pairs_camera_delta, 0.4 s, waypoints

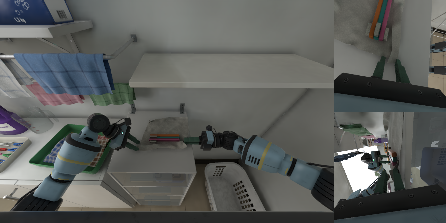R 95 149 563, -99 4 10, 11 63 77, 16. L -152 168 554, 58 60 55, 0 68 -73, 26. Base. Head 0 43. Camera 1398, 0 -73 -68

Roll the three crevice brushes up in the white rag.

R: position x=+1 y=+0 z=-6 | L: position x=+4 y=-1 z=-1 | base forward=+0 left=+0 turn_left=+0.0 | head pan=-0.1 tilt=+0.0
